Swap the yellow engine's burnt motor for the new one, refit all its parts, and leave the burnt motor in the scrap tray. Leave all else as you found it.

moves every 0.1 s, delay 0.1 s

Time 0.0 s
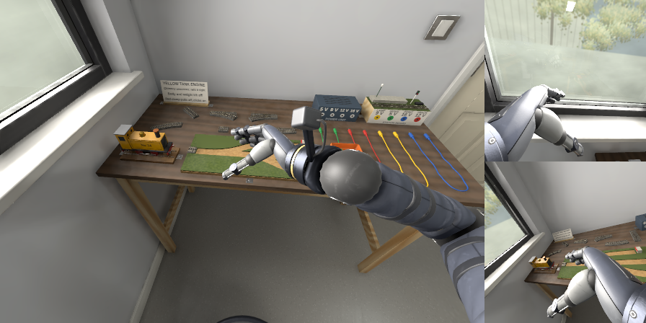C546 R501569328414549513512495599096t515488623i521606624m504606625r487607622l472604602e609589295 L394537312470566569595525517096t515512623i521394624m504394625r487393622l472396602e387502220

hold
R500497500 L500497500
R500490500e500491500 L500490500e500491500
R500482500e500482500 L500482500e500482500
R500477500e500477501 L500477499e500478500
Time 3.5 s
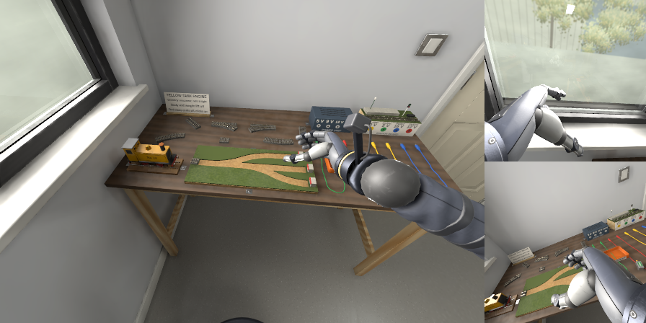C546 R541583345430554546555500584072t515504625i521591626m504592625r488593622l472594607e631584271 L394537312470566569595525517096t515512623i524395624m506394625r490460566l479461560e387502220

R546515506498516498500e515484478
R547516504497516498500
R547516502497516499500
R547515499498516498500
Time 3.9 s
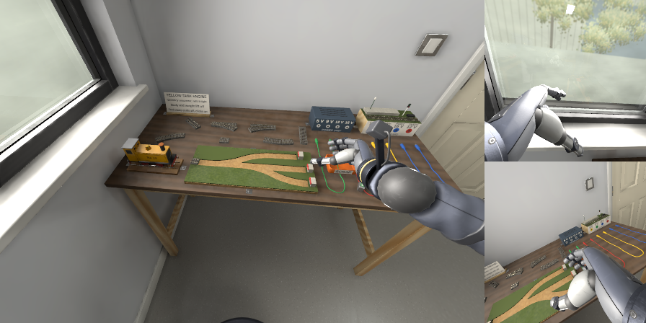C546 R563590349444558560573501568076t515502624i521592625m504592625r488593622l472594607e637578260 L394537312470566569595525517096t515512623i524395624m506394625r490460566l479461560e387502220

R547515497498516498500
R547516495498516498500
R546515494497516498500
R545514492497515499500
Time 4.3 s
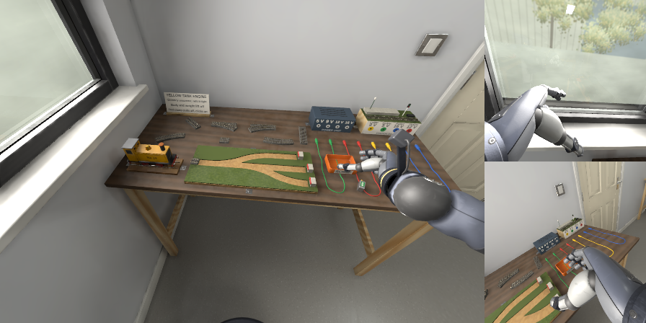C546 R585597348461561569588501548076t515502624i521592625m504592625r488593622l472594607e642570251 L394537312470566569595525517096t515512623i524395624m506394625r490460566l479461560e387502220

R542514492498514499500
R533511493499511499500
R522507495499507499500
R511504497499504499500
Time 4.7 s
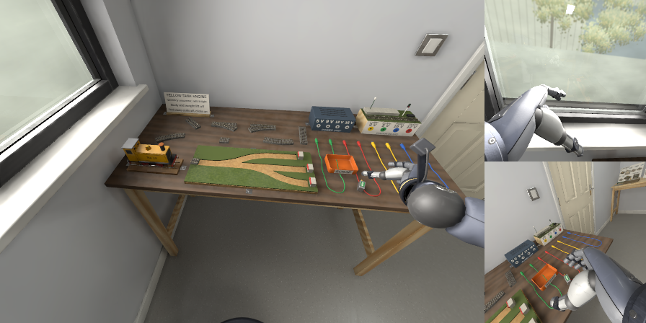C546 R603603345477563574596500529076t515502624i521592625m504592625r488593622l472594607e644562245 L394537312470566569595525517096t515512623i524395624m506394625r490460566l479461560e387502220

R502501499
hold
hold
hold
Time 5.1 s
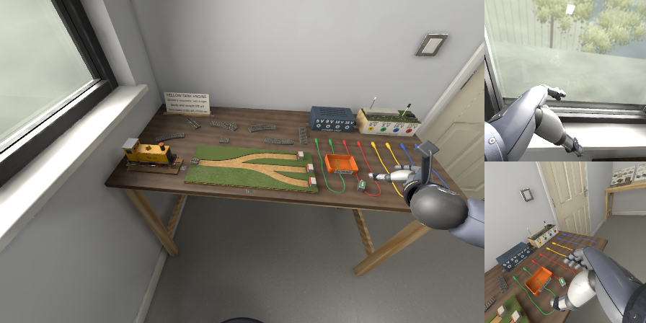C546 R606604345480564574597500526076t515502624i521592625m504592625r488593622l472594607e644561245 L394537312470566569595525517096t515512623i524395624m506394625r490460566l479461560e387502220

hold
B504500495
B512500484
B522499469
R501502503 L501501506 B531499455
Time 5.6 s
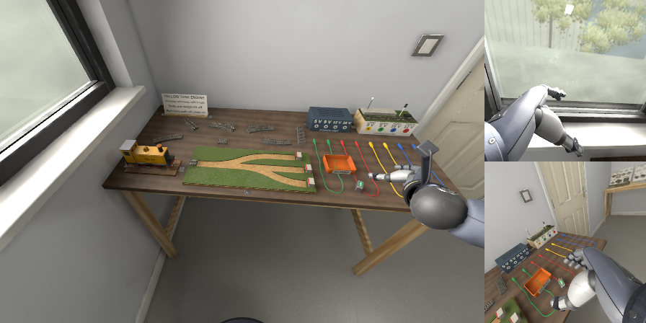C546 R606604345480564574597500526076t515502624i521592625m504592625r488593622l472594607e645561246 L394536313470565570595525518096t515512623i524395624m506394625r490460566l479461560e387502221

R502503504 L502501507 B540498445
R502502502 B546497437
B549497431
B551497431
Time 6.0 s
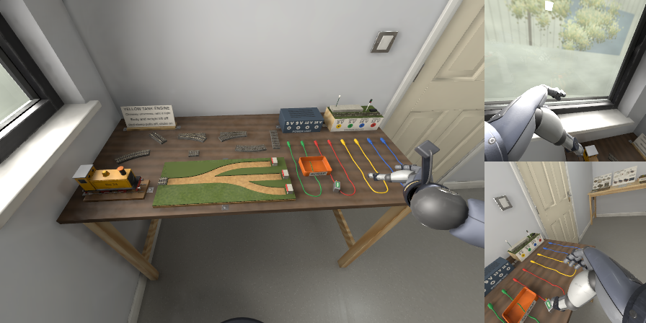C546 R606604344480564574597500526076t515502624i521592625m504592625r488593622l472594607e645560245 L394537313470566569595525517096t515512623i524395624m506394625r490460566l479461560e387502220

B550497432
B547497435
B541497442
B534498453
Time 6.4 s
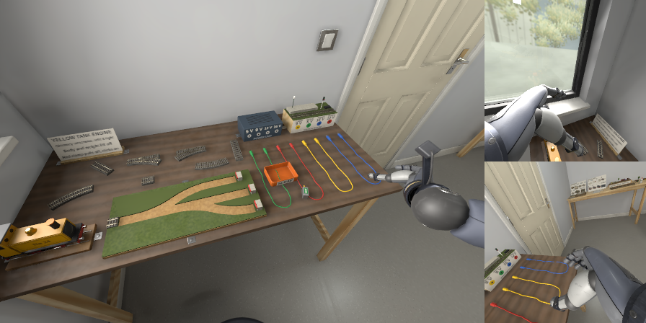C546 R606604344480564574597500526076t515502624i521592625m504592625r488593622l472594607e645560244 L394537313470566569595525517096t515512623i524395624m506394625r490460566l479461560e387501220

B526499466
B516499480
R498498498
R498498499 L498499495
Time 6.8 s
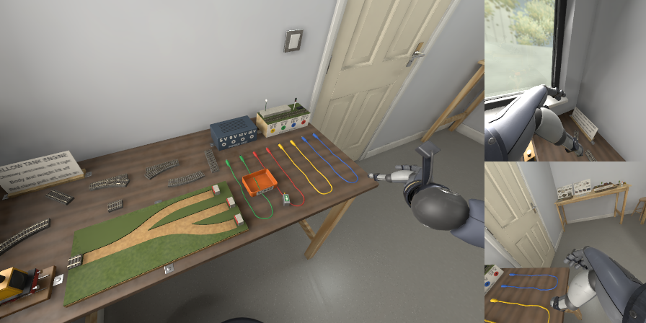C546 R606604344480564574597500526076t515502624i521592625m504592625r488593622l472594607e644560244 L394537313470566569595525517096t515512623i524395624m506394625r490460566l479461560e386501219

R499498498
L500500498
hold
hold
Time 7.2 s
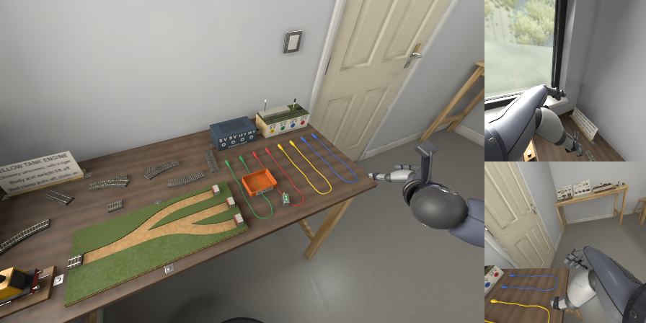C546 R606604345480564574597500526076t515502624i521592625m504592625r488593622l472594607e644561246 L394537312470565570595525517096t515512623i524395624m506394625r490460566l479461560e387502220

hold
hold
hold
hold
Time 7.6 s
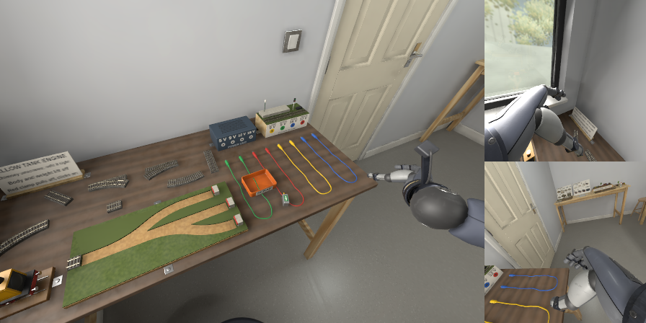C546 R606604345480564574597500526076t515502624i521592625m504592625r488593622l472594607e644561245 L394537312470566569595525517096t515512623i524395624m506394625r490460566l479461560e387502220

hold
L500501502500501500500
L499503504500502499500
L498506508500504497500
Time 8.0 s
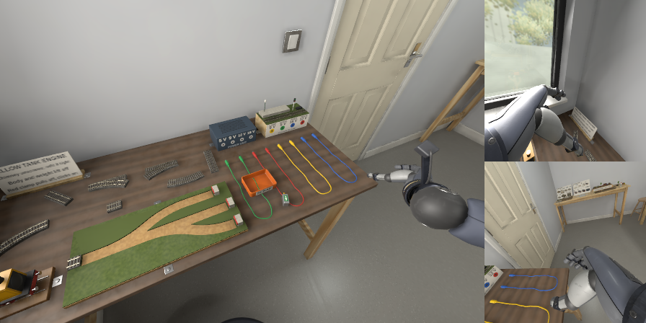C546 R606604345480564574597500526076t515502624i521592625m504592625r488593622l472594607e644561245 L394537313471566570595525517096t515512623i524395624m506394625r490460566l479461560e386502220

L497509513500507496500
L497512518500509496500e483523505
L498515522500511495500e480530507
L500518525500514495500e479536509
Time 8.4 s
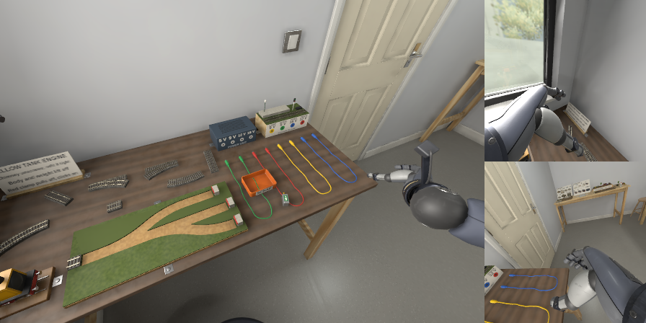C546 R606604345480564574597500526076t515502624i521592625m504592625r488593622l472594607e644561245 L394541319481567572598520507096t515512623i524395624m506394625r490460566l479461560e381509221

L504520529501516495500e480538512
L508522532502518496500e482541516
L514524535502519497500e482546520
L520525537503521499500e486547524
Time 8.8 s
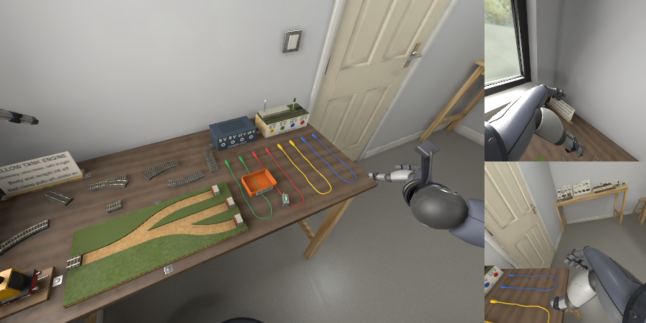C546 R606604345480564574597500526076t515502624i521592625m504592625r488593622l472594607e644561245 L396550331504567574598513483096t515512623i524395624m506394625r490460566l479461560e372526227

L527526538504523501500e490549527
L535525538505524502500e494549531
L542527537505525506500e498548534
L546533535505527515500e504545536
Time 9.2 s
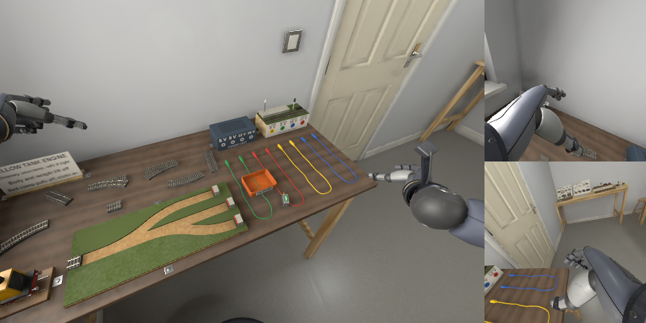C546 R606604345480564574597500526076t515502624i521592625m504592625r488593622l472594607e644561245 L409561348529563572586515452096t515512623i524395624m506394625r490460566l479461560e368548239

L550538533506528523500e508542536
L555538528507528527500e512539537
L560537522509527527500e515535535
L562534515511526527500e518531533
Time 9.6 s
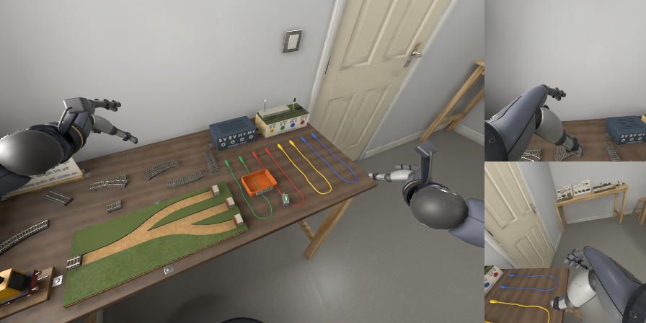C546 R606604345480564574597500526076t515502624i521592625m504592625r488593622l472594607e644561245 L431577362537569562550541424096t515512623i524395624m506394625r490460566l479461560e371567255

L562530509511524525500e519526531
L558525504511522523500e518522527
L552521500511520520500e517518522
L543517498510516516500e515513518
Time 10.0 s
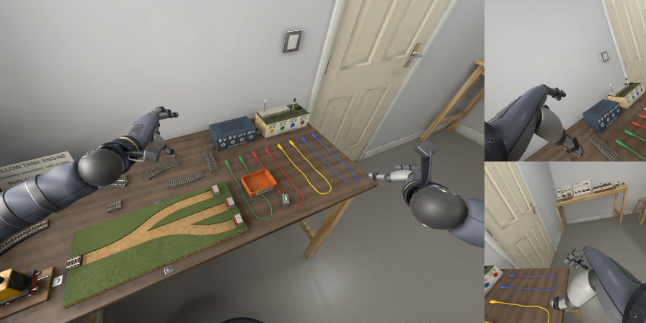C546 R606604345480564574597500526076t515502624i521592625m504592625r488593622l472594607e644561245 L458590367532573561500564423096t515512623i524395624m506394625r490460566l479461560e379579270

L534513497509512512500
L523508497506509508500
L512504498503505505500
L504501499
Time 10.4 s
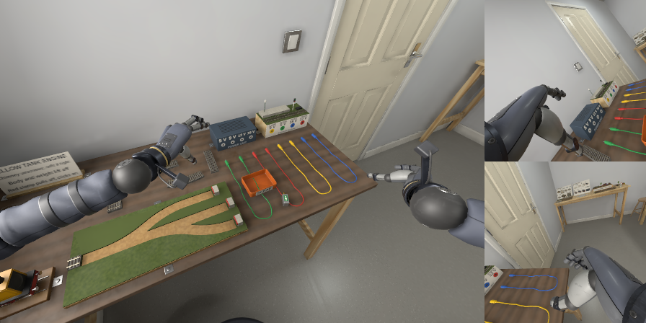C546 R606604345480564574597500526076t515502624i521592625m504592625r488593622l472594607e644561245 L474597367530571564472570435096t515512623i524395624m506394625r490460566l479461560e385584276

hold
hold
hold
B500500503
B501500510
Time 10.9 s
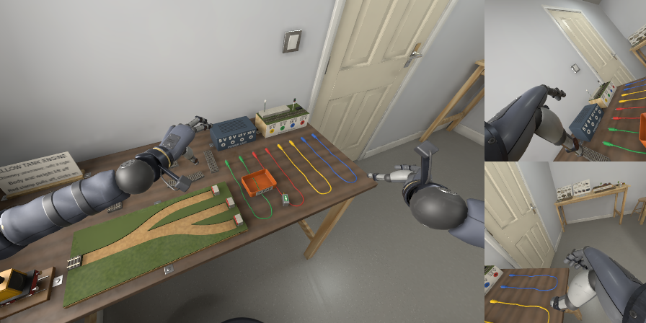C546 R606604345480564574597500526076t515502624i521592625m504592625r488593622l472594607e644561245 L475597367530571564470571436096t515512623i524395624m506394625r490460566l479461560e385584277

B501500520
R499500501 B502500531
L498500500 B503500540
B504500548
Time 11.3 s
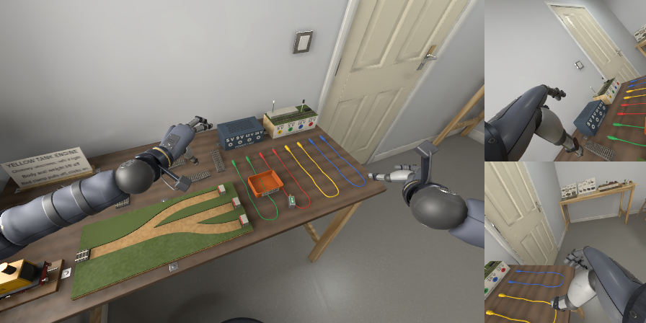C546 R606604345480564574597500526076t515502624i521592625m504592625r488593622l472594607e644561245 L475597367530571564470571436096t515512623i524395624m506394625r490460566l479461560e385584277

R499500501 L499500500 B504500556
L499500500 B504500563
R499499500 B505500569
B506500573
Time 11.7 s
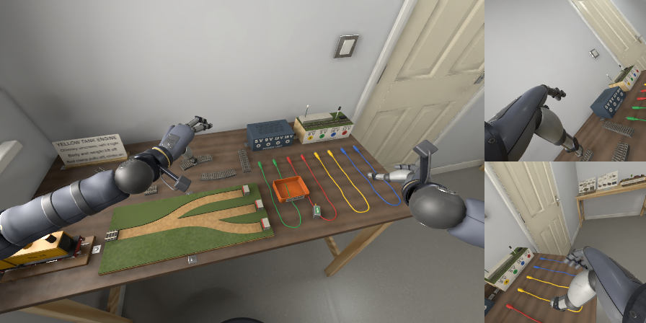C546 R606604345480564574597500526076t515502624i521592625m504592625r488593622l472594607e644561245 L474597366530571564470570436096t515512623i524395624m506394625r490460566l479461560e385584276

R499500500 L499500500 B506500577
L499500500 B506500580
R499500500 B506500581
B506500581
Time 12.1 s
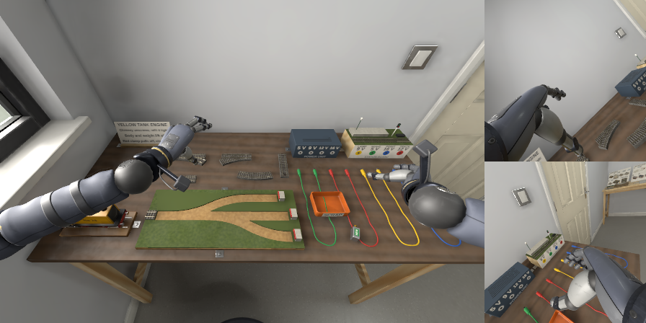C546 R606604345480564574597500526076t515502624i521592625m504592625r488593622l472594607e644562245 L474597366530571564470570436096t515512623i524395624m506394625r490460566l479461560e385584276

B506500580
B506500577
B506500572
B505500567
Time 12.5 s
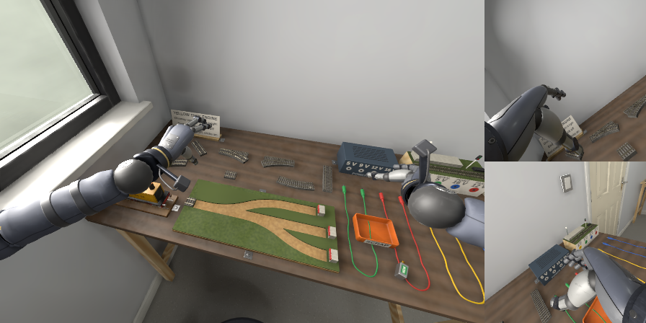C546 R606604345480564574597500526076t515502624i521592625m504592625r488593622l472594607e644562245 L474597366530571564470571436096t515512623i524395624m506394625r490460566l479461560e385584276

B505500561
R501499498 B505500553
L501500500 B504500544
B503500535
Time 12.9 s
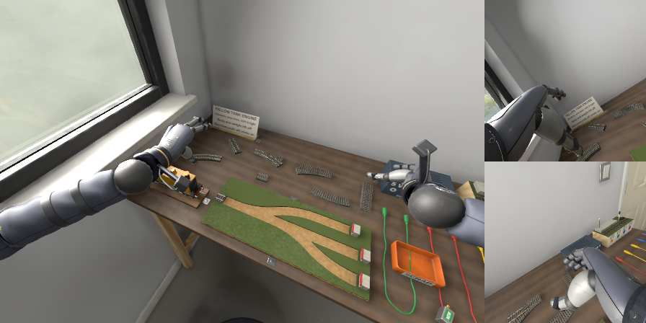C546 R606604345480564574597500526076t515502624i521592625m504592625r488593622l472594607e644562245 L474597366530571564470571436096t515512623i524395624m506394625r490460566l479461560e385584276

B502500525
R501500499 L501499499 B502500515
L502499500 B501500506
R501500499
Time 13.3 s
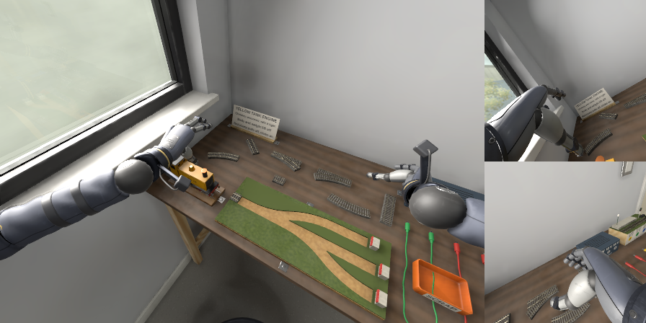C546 R606604345480564574597500526076t515502624i521592625m504592625r488593622l472594607e644561245 L475597366530571564470571436096t515512623i524395624m506394625r490460566l479461560e385584276

L501500500
hold
R500500500
hold
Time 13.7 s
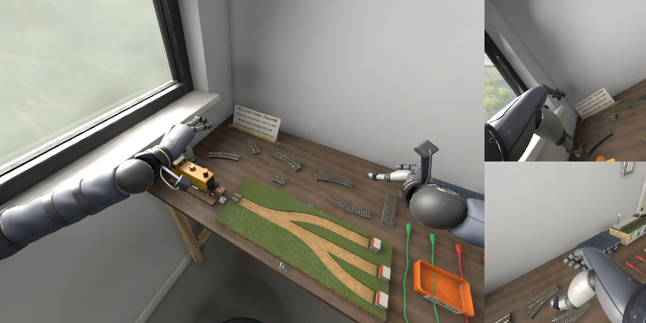C546 R606604345480564574597500526076t515502624i521592625m504592625r488593622l472594607e644561245 L475597367530571564470571436096t515512623i524395624m506394625r490460566l479461560e385584277

hold
L501501500493500503500t500496501i500507501m500504500
L501502501486501507500t500488501i500515501m500512500
L500503501480502510500t500489501i500514501m500512500
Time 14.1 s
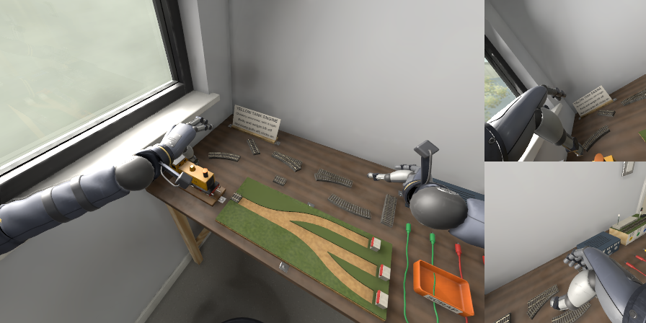C546 R606604345480564574597500526076t515502624i521592625m504592625r488593622l472594607e644561245 L475597367528576558468565431096t515510624i524399625m506396625r490460566l479461560e385582278

L501504501476502512500t500487500i500511500m500512500
L502504501475503513500t500488500i500511500m500512500
L502505500476506513500t500487500i500511500m500512500
L502506498485516510500t500487500i500511500m500512500
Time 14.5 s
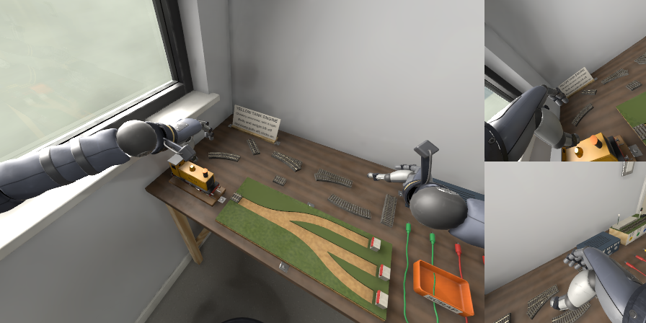C546 R606604345480564574597500526076t515502624i521592625m504592625r488593622l472594607e644561245 L475600366514595527455530416065t515494624i524416626m506412625r490460566l479461560e388567289

L501506497495525506500t500488500i500511500m500512500
L499505497499529504500t500490500i500505500m500511500
L499504498500530503500t500498500i500505500m500505500
L500505498500530503500t500498500m500503500
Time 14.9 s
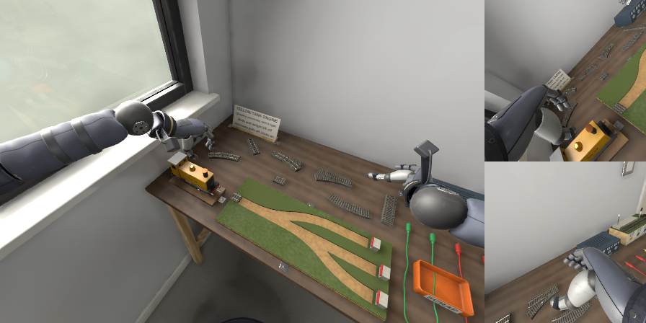C546 R606604345480564574597500526076t515502624i521592625m504592625r488593622l472594607e644561245 L475603365511598514425517436038t515480624i524427626m506427625r490460566l479461560e390562293

L501506498500530503500t500499500i500503500m500502500
L501506498500530503500t501488498i499507498m500507498r500499498l500499498
L500506498500530503500t500497500i500501500m500502500r500499500l500499500
L500506498500530503500t499500500i500498500m501499500
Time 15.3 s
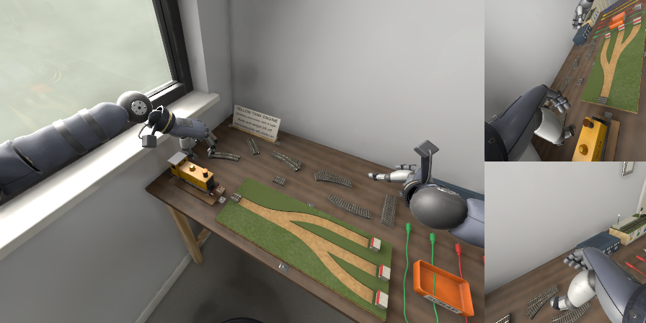C546 R606604345480564574597500526076t515502624i521592625m504592625r488593622l472594607e644561245 L475605364511599508404513476028t516475624i523432625m506431624r490460565l479461559e393564296

L501506498501530503500t499504501r500500501l500500501
L501506498501530504500e524500518
L500506498500530504500m500499500e527495520
L500505498500530504500
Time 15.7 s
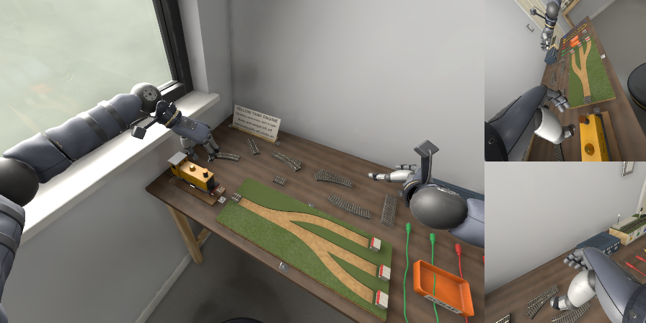C546 R606604345480564574597500526076t515502624i521592625m504592625r488593622l472594607e644561245 L475608363509599504403508522034t515477624i524429625m507429625r490459566l479461560e403567303

L501505498500530504500
L501506498500530504500
L500506498500530504500
L500505498500529504500
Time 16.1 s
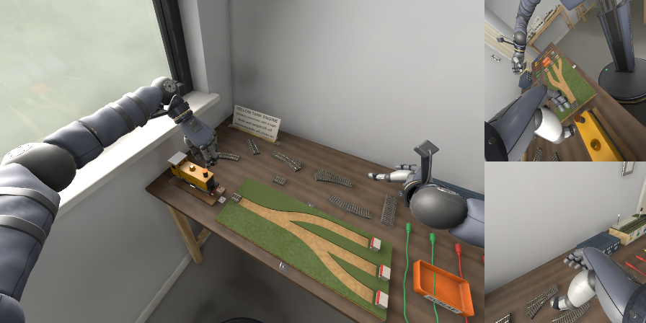C546 R606604345480564574597500526076t515502624i521592625m504592625r488593622l472594607e644561245 L475610362505600501423503563034t515478625i524429625m507429625r490460566l479461560e417565311

L501505498500527504500
L501504498500521503500
L500502499500514502500
L499501500501507501500
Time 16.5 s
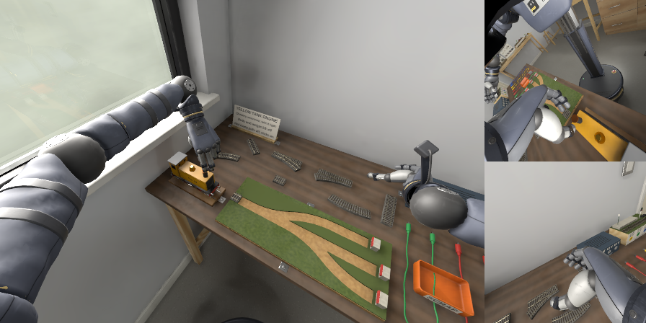C546 R606604345480564574597500526076t515502624i521592625m504592625r488593622l472594607e644561245 L475612361501600499450501587034t515478625i524429625m507429625r490460566l479461560e429564316

hold
L500501499500500500500
hold
L500500500
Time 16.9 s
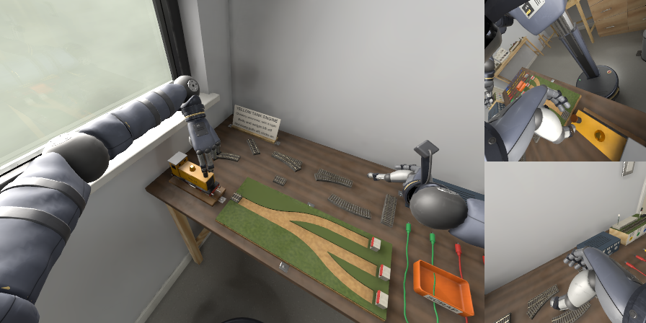C546 R606604345480564574597500526076t515502624i521592625m504592625r488593622l472594607e644561245 L475613361500600500454500589034t515478625i524429625m507429625r490460566l479461560e431563317

hold
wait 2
L500507499t500499500i500501500m500501500e500499501
L500514499
L500516499
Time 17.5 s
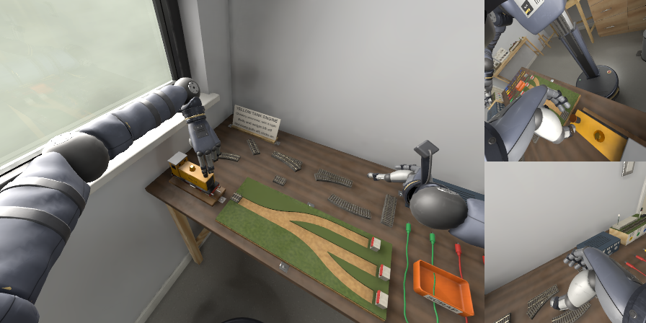C546 R606604345480564574597500526076t515502624i521592625m504592625r488593622l472594607e644561245 L475615361500600500454500589033t515477625i524429625m507429625r490460566l479461560e431563317

L500515499t500495500i500504500m500504500
L500513500t500494500i500505500m500505500
L500511500i500505500
L500507500t500495500i500505500m500505500
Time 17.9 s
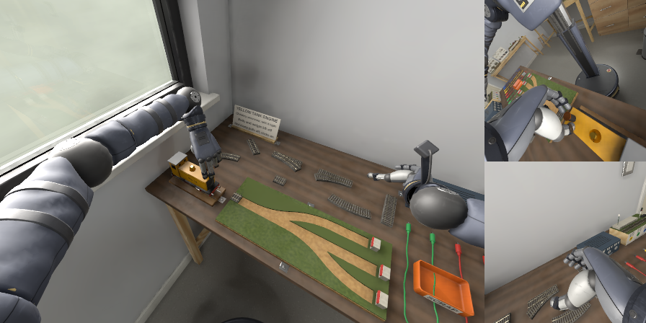C546 R606604345480564574597500526076t515502624i521592625m504592625r488593622l472594607e644561245 L475621360500600500454500589024t515472625i524433625m506433625r490460566l479461560e432566316

Lt500496500i500505500m500505500
Lt500496500i500505500m500505500
Lt500495500i500505500m500505500
Lt500497500i500505500m500505500
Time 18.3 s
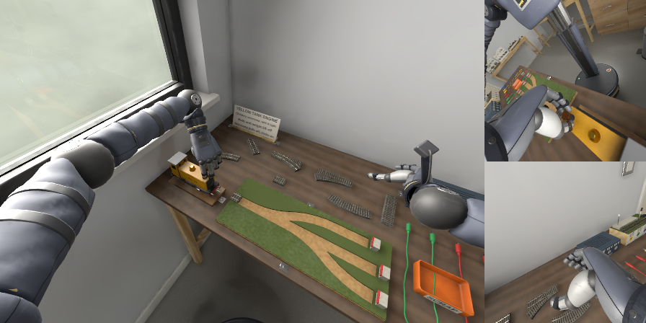C546 R606604345480564574597500526076t515502624i521592625m504592625r488593622l472594607e644561245 L475622361500600500454500589014t515468625i524439625m506439625r490460566l479461560e432567316

Lt500500499i500505500m500505500
Lt500501499i500502500m500505500
Lt500497499m500500499
Lt501487497i499505498m499503498r500500499l500500499
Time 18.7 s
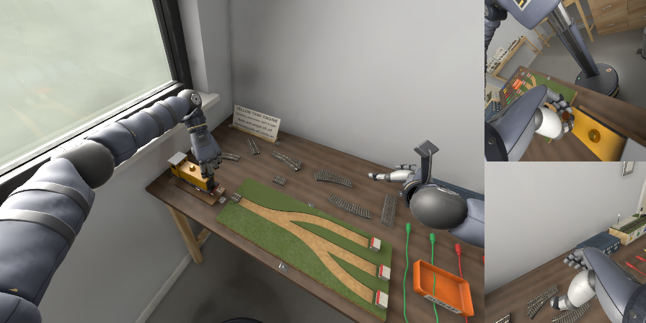C546 R606604345480564574597500526076t515502624i521592625m504592625r488593622l472594607e644561245 L475622361500600500454500589011t515469624i524442626m507443626r490460566l479461560e432567316

Lt502480494i498509497m499506496r500500497l500500497
Ll501500497
Li498509497r500500497
Lt502484495r500500497l501499498
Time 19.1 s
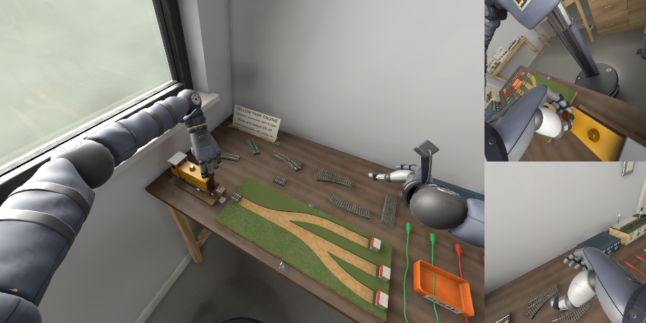C546 R606604345480564574597500526076t515502624i521592625m504592625r488593622l472594607e644561245 L475622361500600500454500589007t515465624i524442626m506444624r490460563l479461557e432567316

Ll501500498
Lr500500497l500500498
Lr500500497l500500498
L499499499500496500500
L499500499500477500500r500499497l500499498
L499500499500457500500t503482494i498510496l500499498
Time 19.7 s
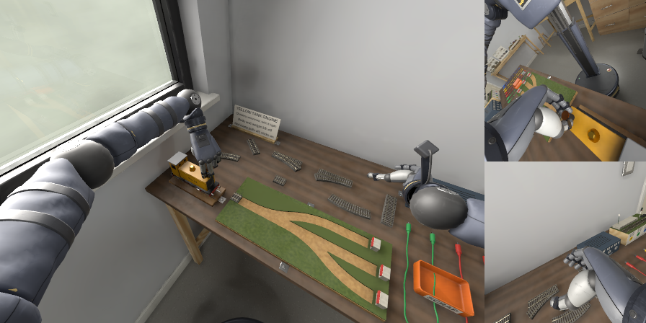C546 R606604345480564574597500526076t515502624i521592625m504592625r488593622l472594607e644561245 L475622360500600500451500587007t514466624i524443626m506444624r490460559l479460554e431567316

L499500499500448500500t503480493i498511495m500507497e447507478
L499500499500446500500t504478492i498512495m500508497r499499499l500499498
L499500499500447499500i497512495m500509496
L500500499501448499500r499499499e458498473
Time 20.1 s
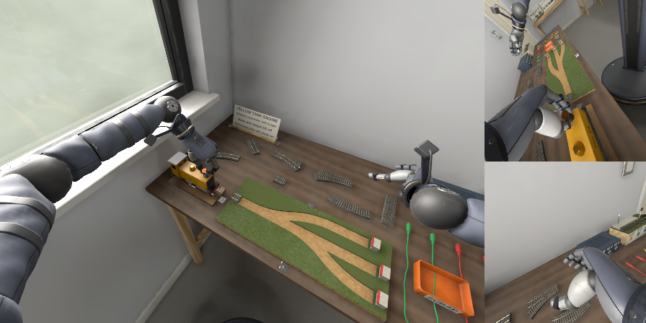C546 R606604345480564574597500526076t515502624i521592625m504592625r488593622l472594607e645561245 L475622361499600500406499533006t513465624i525443625m506444625r490459557l478459552e411570307

L500500499501453500500r500498499
L500500499500459499500
L500500499500461499500
L500500499500462500500
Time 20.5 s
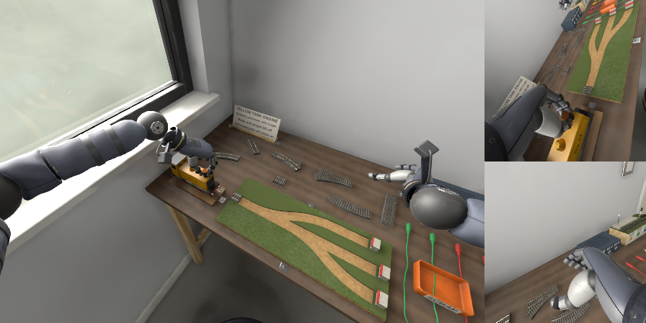C546 R606604345480564574597500526076t515502624i521592625m504592625r488593622l472594607e644561245 L475622361500600500407500462006t514465624i524443625m506444625r490457556l478458551e397569298

L500500499500463501500
L501500499500462501500
L501500499500459500500
L501500500500456500500
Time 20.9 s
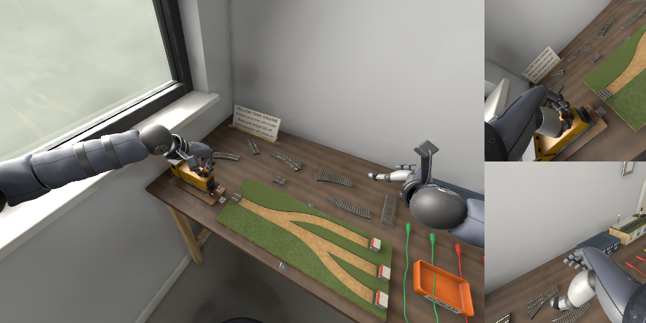C546 R606604345480564574597500526076t515502624i521592625m504592625r488593622l472594607e644561245 L475622360500600500443500418007t514465624i524443625m506443625r490457556l478458551e394567296

L501500500500452500500t506478491
L501500500500448501500
L501500500500446501500e540511524
L501500501500445501500
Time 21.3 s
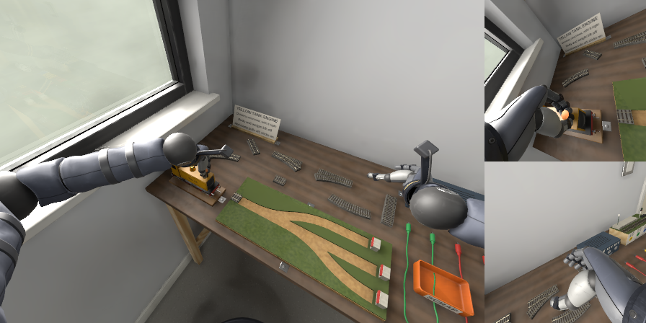C546 R606604345480564574597500526076t515502624i521592625m504592625r488593622l472594607e644561245 L475622360501600500512500401007t514465624i524443625m506444625r490457556l478458551e404573302

L501500501499445501500e546508521
L500500501499446501500e545491522
L500501501500446501500e543476522
L500500501500446501500e539466519
